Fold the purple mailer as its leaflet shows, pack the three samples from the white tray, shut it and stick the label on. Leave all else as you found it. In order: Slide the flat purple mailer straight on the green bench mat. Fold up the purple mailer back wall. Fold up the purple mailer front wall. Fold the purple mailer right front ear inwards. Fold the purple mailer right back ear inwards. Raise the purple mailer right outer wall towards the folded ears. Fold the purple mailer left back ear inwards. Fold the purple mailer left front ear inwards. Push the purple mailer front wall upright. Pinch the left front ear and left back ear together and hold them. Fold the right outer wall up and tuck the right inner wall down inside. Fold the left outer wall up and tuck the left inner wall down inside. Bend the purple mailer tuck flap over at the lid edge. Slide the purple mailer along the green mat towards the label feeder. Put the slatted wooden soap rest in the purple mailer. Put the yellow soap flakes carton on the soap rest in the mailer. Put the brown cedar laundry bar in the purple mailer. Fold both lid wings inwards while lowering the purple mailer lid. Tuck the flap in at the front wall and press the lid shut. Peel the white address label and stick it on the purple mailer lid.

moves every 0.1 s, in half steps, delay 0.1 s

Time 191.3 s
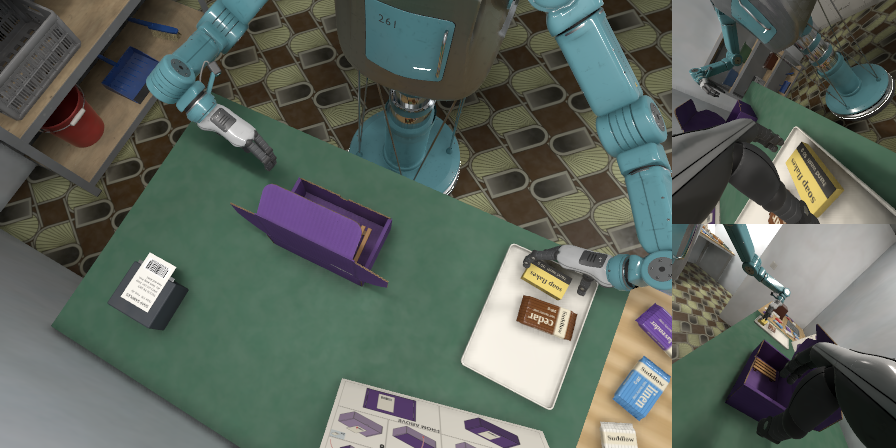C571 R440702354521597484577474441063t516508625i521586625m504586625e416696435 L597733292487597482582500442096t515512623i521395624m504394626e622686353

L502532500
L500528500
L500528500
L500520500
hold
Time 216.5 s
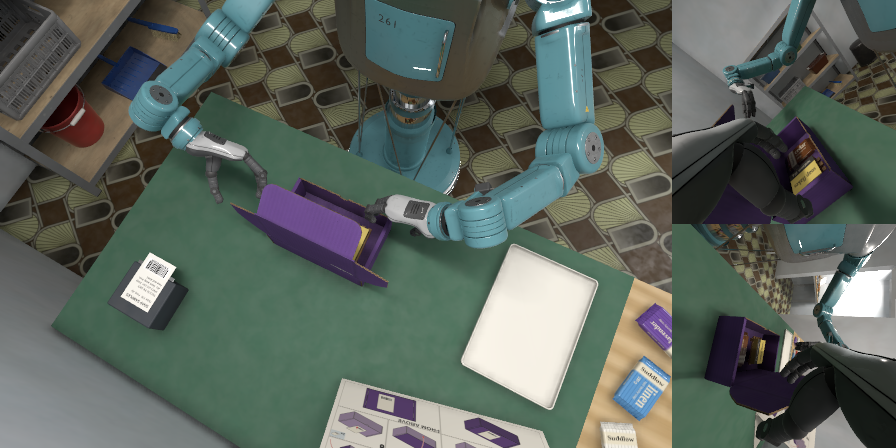C571 R434695329510570429599501515068t515505625i521588625m504588625e420687419 L513706315479598501590519460071t515496625i521410625m504410625e594688343

R500500500 L506484471477520512500
L491488472475522513500
L489488473473522513500
L489488473473520513500
L489490473473520513500
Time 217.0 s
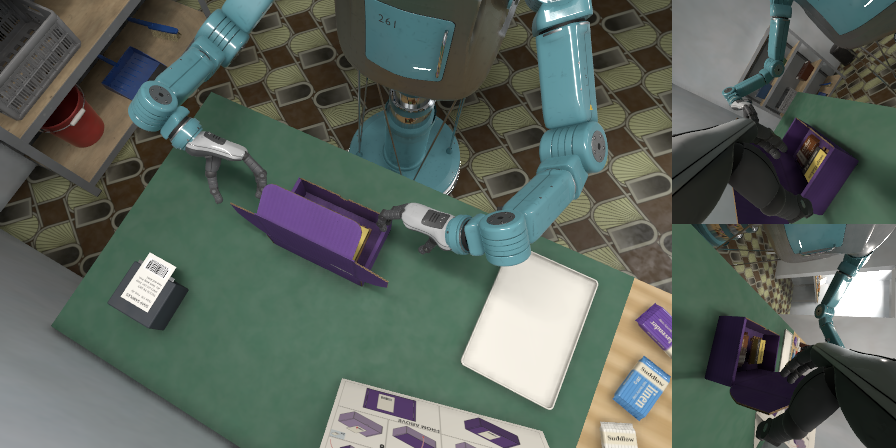C571 R433695329510570429599501515068t515505625i521588625m504588625e420687419 L516701306468594489578520441071t515496625i521410625m504410625e593685342

L489490473473522515500
L489490471473522515500
L489490471473522513500
L487490473473520513500
L487490473471520515500
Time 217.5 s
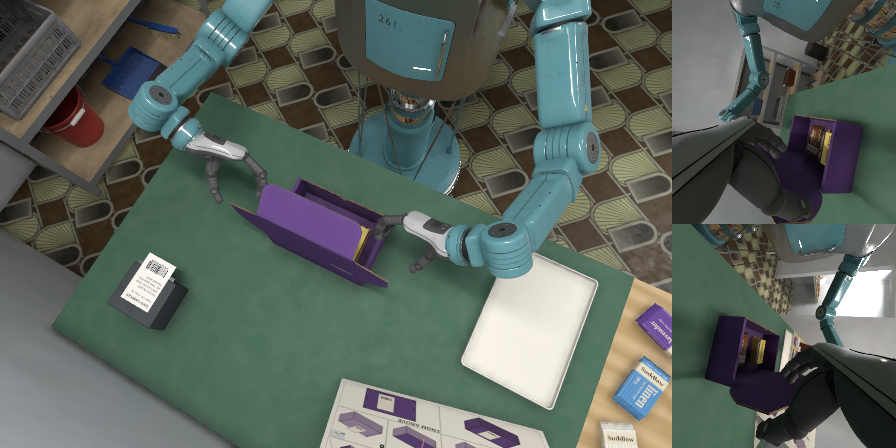C571 R433695329510570429599501515068t515505625i521588625m504588625e420687419 L512698298452584475562513423071t515496625i521410625m504410625e589683340

L489490473473520513500
L491490474475520512500
L492492478478516510500
L494496487486510508500
hold
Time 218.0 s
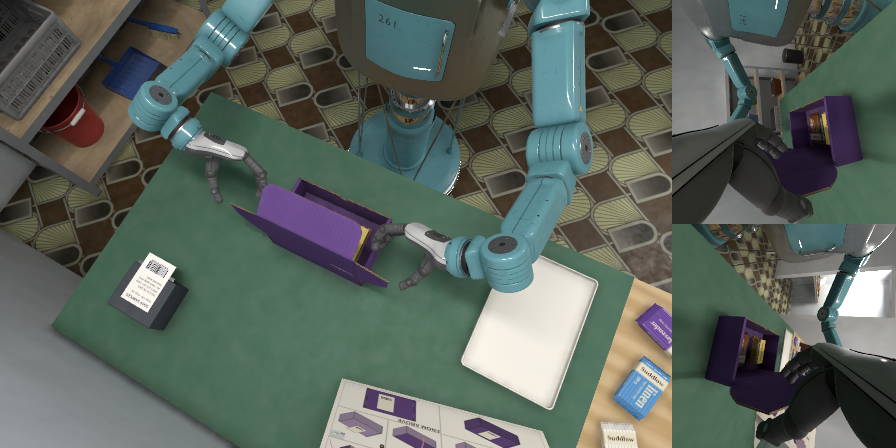C571 R433695329510570429599501515068t515505625i521588625m504588625e420687419 L509695291438571467547500412071t515496625i521410625m504410625e585680339

hold
hold
R504514489500502500500 L487516491500498500500
R509530475500504500500 L474530485500496500500
R509540465 L465538481
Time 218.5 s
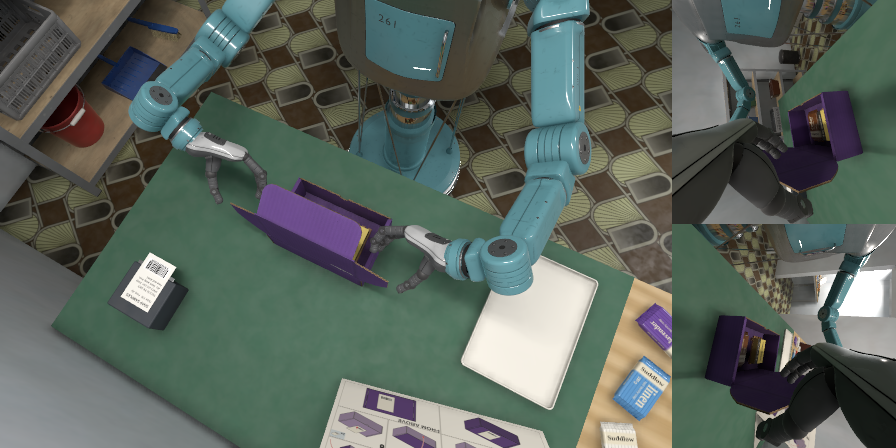C571 R434696328509570429599501514068t515505625i521588625m504588625e420688418 L508696290436569466546499411071t515496625i521410625m504410625e583680339

R507538465 L465538481
R512528472 L467530494
R518518483 L475518505
R523510494498502500500 L484510519500496500500
R528504503500506500500 L489504526500494500500e527526507
